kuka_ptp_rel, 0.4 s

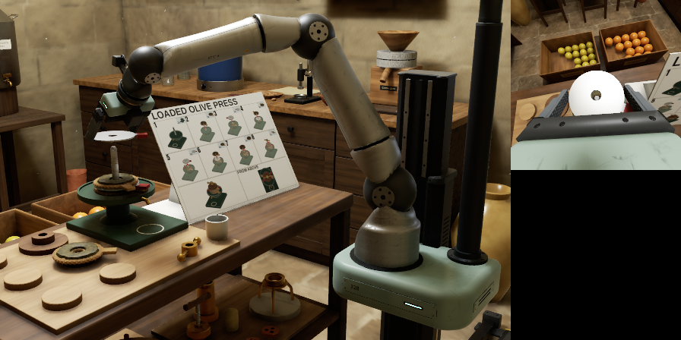R joints 79 24 43 86 120 -62 79, 371 -536 241, -8 -67 -73, -99 13 0, 104. Torso joints 409. Base. Camera 1259 577 548, -76 -59 -28, -62 79 -1

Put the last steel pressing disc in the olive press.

PTP_REL {A1 -0.54, A2 0.51, A3 -1.23, A4 3.22, A5 -1.81, A6 2.47, A7 3.36}
GRIP(93.2)
